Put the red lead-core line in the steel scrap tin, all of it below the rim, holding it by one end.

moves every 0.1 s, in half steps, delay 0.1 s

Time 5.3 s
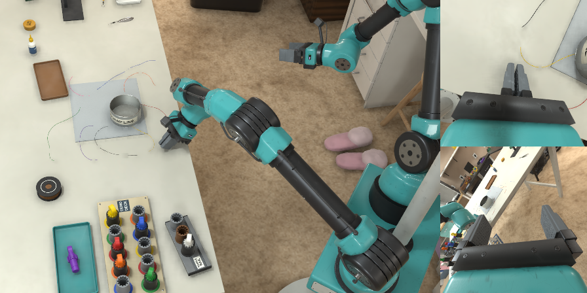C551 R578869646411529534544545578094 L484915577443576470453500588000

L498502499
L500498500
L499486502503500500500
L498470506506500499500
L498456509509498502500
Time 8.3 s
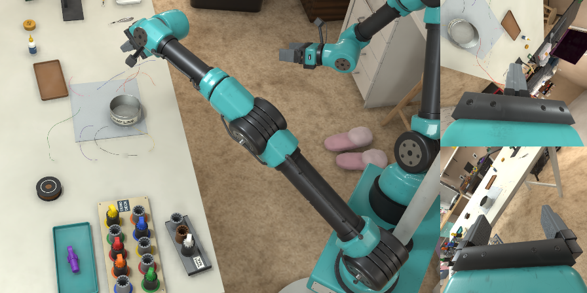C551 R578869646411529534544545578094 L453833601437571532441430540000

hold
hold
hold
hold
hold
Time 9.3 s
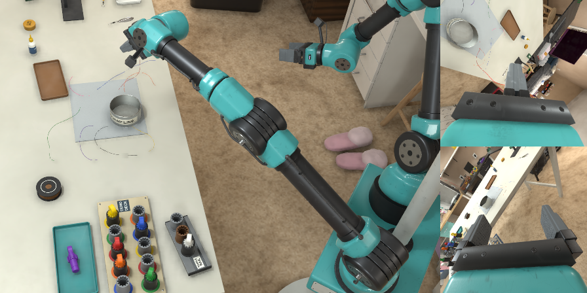C551 R578869646411529534544545578094 L452833601437571532441429539000

hold
hold
hold
hold
hold
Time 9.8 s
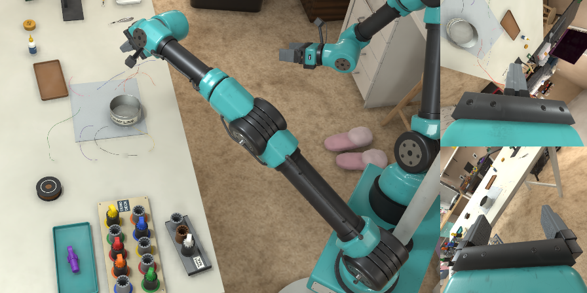C551 R578869646411529534544545578094 L452833601437571532441429539000

hold
hold
hold
hold
hold
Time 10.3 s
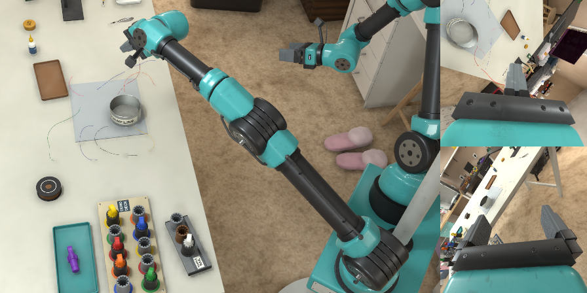C551 R578869646411529534544545578094 L452833601437571532441429539000

hold
hold
hold
hold
hold
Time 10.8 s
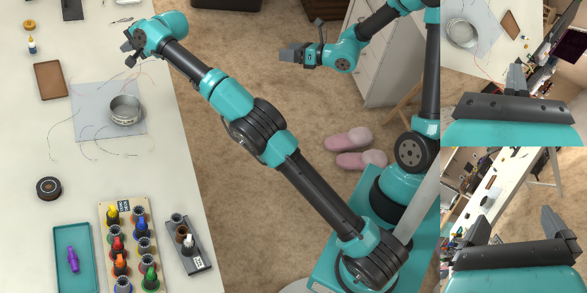C551 R578869646411529534544545578094 L452833601437571532441429539000

hold
hold
hold
hold
hold
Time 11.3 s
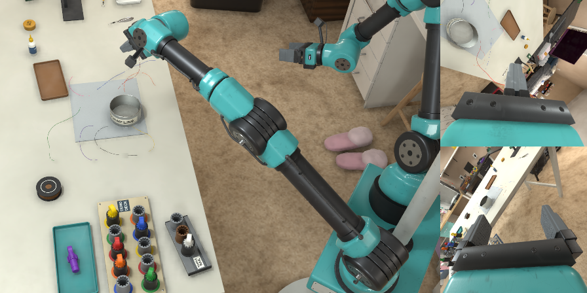C551 R578869646411529534544545578094 L452833601437571532441429539000

hold
hold
hold
hold
hold
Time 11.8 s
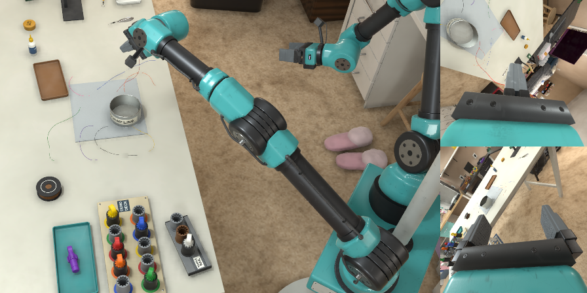C551 R578869646411529534544545578094 L452833601437571532441429539000

hold
hold
hold
hold
hold
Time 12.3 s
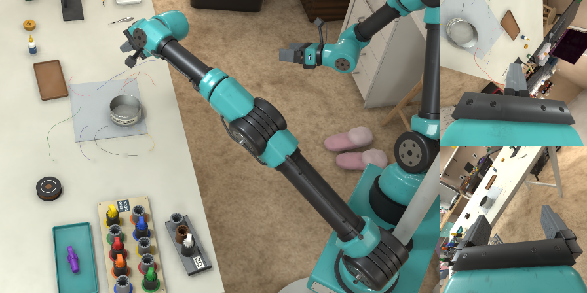C551 R578869646411529534544545578094 L452833601437571532441429539000

hold
hold
hold
hold
hold
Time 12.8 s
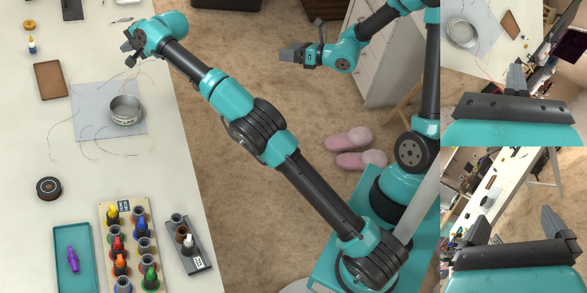C551 R578869646411529534544545578094 L452833601437571532441429539000

hold
hold
hold
hold
hold
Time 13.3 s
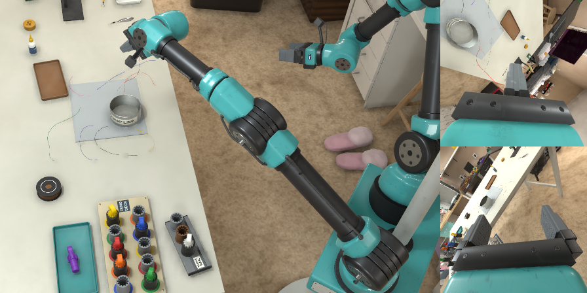C551 R578869646411529534544545578094 L452833601437571532441429539000

hold
hold
hold
hold
hold
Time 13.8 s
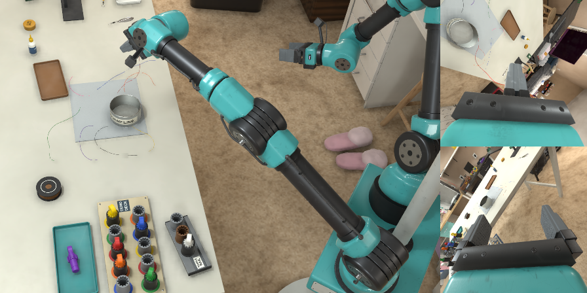C551 R578869646411529534544545578094 L452833601437571532441429539000

hold
hold
hold
hold
hold
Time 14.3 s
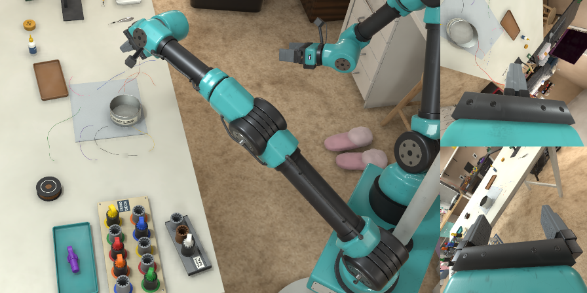C551 R578869646411529534544545578094 L452833601437571532441429539000

hold
hold
hold
hold
hold
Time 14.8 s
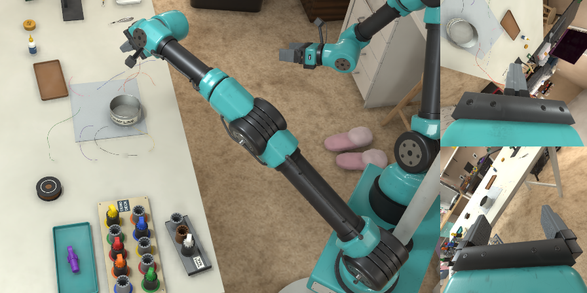C551 R578869646411529534544545578094 L452833601437571532441429539000

hold
hold
hold
hold
hold
